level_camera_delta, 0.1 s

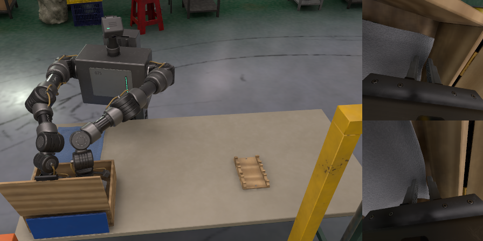R -505 1183 882, 4 94 -34, 10 -34 -94, 23. L -365 1182 895, 3 94 -34, 10 -34 -93, 19. Base. Camera 1259, 1 63 78, 100 -1 0

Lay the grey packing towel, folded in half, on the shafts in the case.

R501499497500500500505 L500499498500500500507 B500500500
